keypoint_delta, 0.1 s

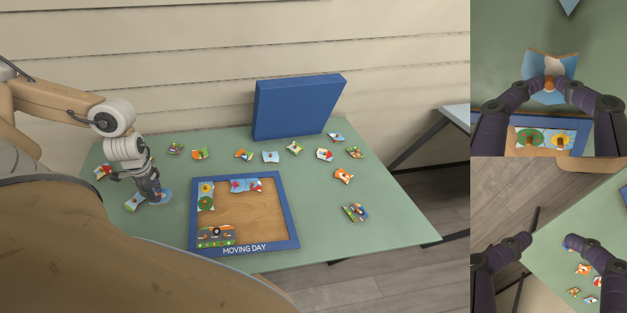R 405 301 30, 0 100 0, -85 0 52, 33, tips 0 -25 146, 0 25 146. L -255 555 282, -1 100 0, -21 0 98, 7, tips 0 13 147, 0 -11 147. Base. Head 31 52. Camera 627, 0 78 62, 100 0 0

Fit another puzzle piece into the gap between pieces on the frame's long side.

R501500500502500498495500502t500500500i500501500 L566500518502500491499500505t500494498i500509497 B500500500 E500500
